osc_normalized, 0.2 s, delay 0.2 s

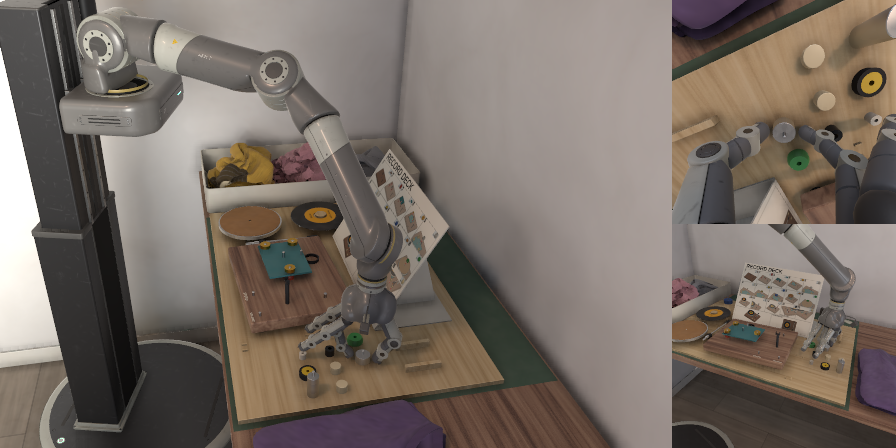R 639 -329 39, -3 0 -100, -99 15 3, 39, tips 0 -32 176, 30 125 157, 0 30 178, -30 125 157. Base. Camera 602 -1379 959, -3 87 -50, 100 5 3

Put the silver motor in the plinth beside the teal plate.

[0.000, 0.000, 0.000, 0.000, 0.000, 0.000, 0.56, 0.000, 0.034, -0.001, 0.000, 0.000, 0.000, 0.000, -0.034, -0.001, 0.000, 0.000, 0.000, 0.000, 0.000, 0.000]
